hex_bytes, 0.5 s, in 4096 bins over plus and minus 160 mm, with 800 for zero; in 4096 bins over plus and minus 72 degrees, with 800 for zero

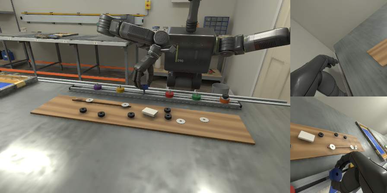R -1 282 728, 0 100 0, -84 0 -55, 31, tips 15 22 124, 23 68 125, 7 68 126, -10 43 56, -22 42 51. L 563 4 580, 0 100 0, 20 0 98, 96, tips 15 12 123, 21 -106 124, 4 -106 125, -13 -107 122, -28 -104 102. Base. Camera 337, 1 42 91, 100 -2 0

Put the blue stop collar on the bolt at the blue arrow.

7F78048A5800800800D37800800800800800800800800800800800800800800800800800800800800800000800800800800800800800800800800800800800800800800800800
